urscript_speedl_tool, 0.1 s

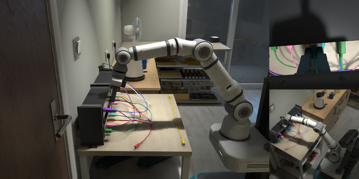R -112 470 1093, -25 97 1, 2 0 100, 11. Base. Camera 624, 0 36 93, 100 1 0

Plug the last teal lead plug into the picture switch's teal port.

speedl(in_tool([0.024, -0.002, 0.006, 0.00, 0.00, 0.00]), a=5)
rq_move(255)
set_base([0.000, 0.000, 0.00])
